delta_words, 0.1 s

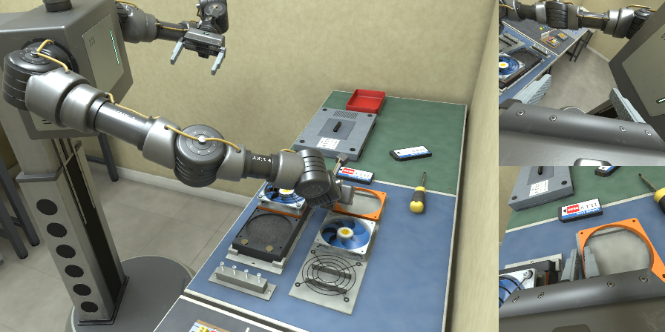R 193 688 910, 34 62 71, 90 0 -43, 12. L -184 381 1142, -30 38 -88, -95 -24 22, 110. Base. Camera 717, -4 54 84, 100 7 0

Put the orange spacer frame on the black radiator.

R right 1 near 1 tipaway 0 close 12 L right 0 B500500500
